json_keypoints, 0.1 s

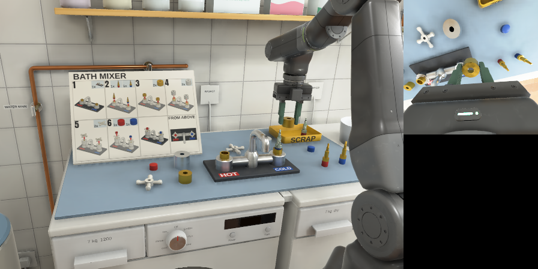R 423 -390 148, 0 1 -100, -77 -63 0, 39. Base. Camera 71 589 471, 54 -76 -36, -81 -59 3
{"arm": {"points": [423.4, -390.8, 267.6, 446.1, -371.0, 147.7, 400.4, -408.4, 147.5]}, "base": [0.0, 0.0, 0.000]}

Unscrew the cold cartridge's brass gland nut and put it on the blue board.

{"arm": {"points": [424.7, -426.6, 230.6, 444.3, -412.2, 110.6, 404.9, -441.5, 110.7]}, "base": [-0.1, 0.2, 0.000]}
